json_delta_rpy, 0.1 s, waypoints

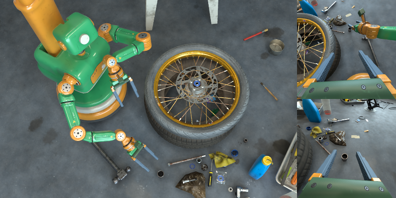R 563 -238 163, 81 -10 -58, -12 -99 0, 64. L 337 -50 352, 51 -26 -82, -44 -90 1, 80. Camera 836 -517 1822, -26 32 -91, 86 51 -6

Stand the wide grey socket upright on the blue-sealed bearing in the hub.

{"right": {"position": {"x": 0.0, "y": 0.8, "z": -31.5}, "rotation": {"roll": 0.7, "pitch": 0.3, "yaw": -0.2}}, "left": {"position": {"x": 0.1, "y": -0.3, "z": -31.3}, "rotation": {"roll": 0.0, "pitch": 0.1, "yaw": 0.1}}}
